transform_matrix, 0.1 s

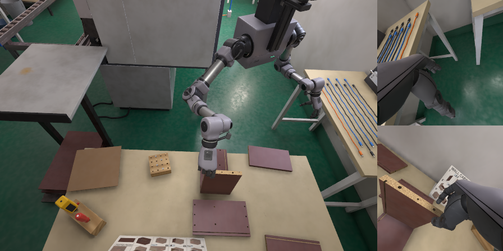R 522 -615 1053, 0 0 -100, 88 -48 0, 21, tips 15 21 125, 23 72 125, 5 43 74, -11 40 66, -27 37 60. L 338 353 827, -21 -3 -98, -97 -13 21, 96, tips 15 12 123, 26 -104 125, 5 -106 125, -16 -106 122, -40 -102 103. Base. Camera 796 -880 1855, -54 29 -79, 43 90 3
right matrix: 0.478 0.879 0.001 0.522 0.879 -0.478 -0.004 -0.615 -0.003 0.003 -1.000 1.053; gripper: 0.021; thumb: 0.015 0.021 0.125; index: 0.023 0.072 0.125; middle: 0.005 0.043 0.074; ring: -0.011 0.040 0.066; little: -0.027 0.037 0.060
left matrix: 0.130 -0.969 -0.209 0.338 -0.991 -0.128 -0.026 0.353 -0.001 0.210 -0.978 0.827; gripper: 0.096; thumb: 0.015 0.012 0.123; index: 0.026 -0.104 0.125; middle: 0.005 -0.106 0.125; ring: -0.016 -0.106 0.122; little: -0.040 -0.102 0.103
base: 0.000 0.000 0.000

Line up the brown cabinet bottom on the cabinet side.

right matrix: 0.470 0.883 0.000 0.521 0.883 -0.470 0.003 -0.614 0.002 -0.001 -1.000 1.028; index: 0.022 0.072 0.125; middle: 0.005 0.044 0.074; little: -0.027 0.038 0.060
left matrix: 0.130 -0.969 -0.208 0.338 -0.991 -0.128 -0.026 0.354 -0.001 0.210 -0.978 0.827; index: 0.026 -0.105 0.124; little: -0.040 -0.101 0.103
